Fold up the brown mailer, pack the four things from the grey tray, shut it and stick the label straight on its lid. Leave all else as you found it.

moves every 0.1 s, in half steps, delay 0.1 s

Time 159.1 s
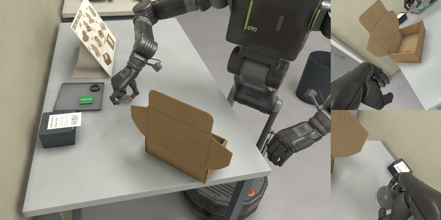C541 R472661444500600500423500437032t515515610i516579610m506545563r490543556l478541551e485612539 L594654378490599498597511521021t515471624i521435625m504435625r488434621l473432609e698593397

R591498437499484498500
R594500438499484498500
R590500439500486500500t501508499
R592500438500488500500e521528421
R592500438500488500500e525524420
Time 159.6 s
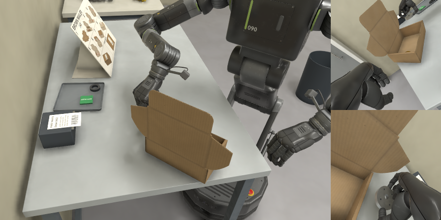C541 R495661428500600500433500426032t515515610i516579610m506545563r490543556l478541551e488621522 L594654378490599498597511521021t515471624i521435625m504435625r488434621l473432609e698593397

R591500441500488500500e529522420
R593500440500488500500e535522420
R591502441498488501500e540520420
R592500438498486501500e544516421
R586500445500488500500e545512427
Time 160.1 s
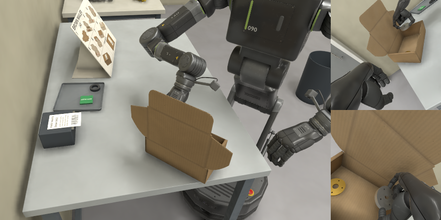C541 R518661412500600500441500420032t515515610i516579610m506545563r490543556l478541551e496627501 L594654378490599498597511521021t515471624i521435625m504435625r488434621l473432609e698593397

R557498465499492498500
hold
R501498502
hold
R499498503
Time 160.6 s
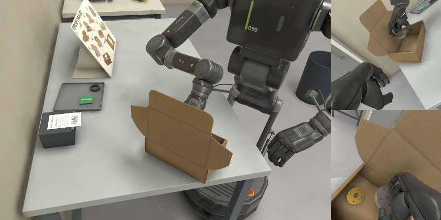C541 R530662404500600500445500416032t515515610i516579610m506545563r490543556l478541551e502629491 L594654378489599498597511521021t515471624i521435625m504435625r488434621l473432609e698593397

R501518502
R501550502
R499578503
R497584503
R497574503e514520514
